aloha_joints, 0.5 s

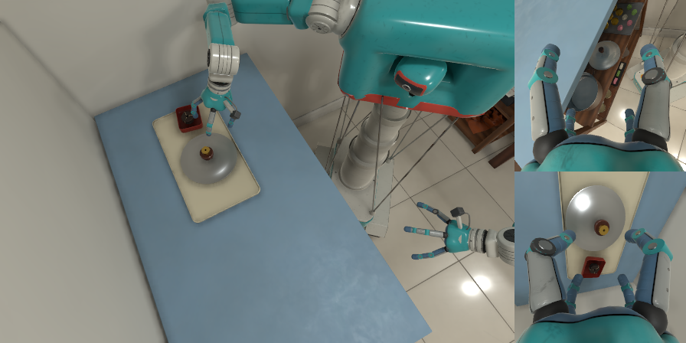R joints -23 74 33 130 67 -99 107, 286 -543 199, 22 -24 -95, 6 -97 25, 89, tips 0 -51 123, 51 0 123, 0 51 123, -51 0 123. L joints 37 36 -41 87 -82 69 -136, 438 95 68, -14 -78 -61, -95 -7 31, 126, tips 0 73 123, 73 0 123, 0 -73 123, -73 0 123. Torso joints 476. Base. Camera 749 -241 965, -39 -16 -91, -25 97 -6
[0.650, 0.635, -0.711, 1.512, -1.423, 1.196, -2.370, 1.00, 0.000, 0.073, 0.123, 0.073, 0.000, 0.123, 0.000, -0.073, 0.123, -0.073, 0.000, 0.123, -0.409, 1.292, 0.569, 2.270, 1.170, -1.721, 1.860, 0.71, 0.000, -0.051, 0.123, 0.051, 0.000, 0.123, 0.000, 0.051, 0.123, -0.051, 0.000, 0.123, 0.476, 0.000, 0.000, 0.000]

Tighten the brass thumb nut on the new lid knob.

[0.650, 0.635, -0.711, 1.512, -1.424, 1.196, -2.370, 1.00, 0.000, 0.073, 0.123, 0.073, 0.000, 0.123, 0.000, -0.073, 0.123, -0.073, 0.000, 0.123, -0.416, 1.293, 0.590, 2.291, 1.172, -1.734, 1.853, 0.71, 0.000, -0.051, 0.123, 0.052, 0.000, 0.123, 0.000, 0.051, 0.123, -0.051, 0.000, 0.123, 0.476, 0.000, 0.000, 0.000]
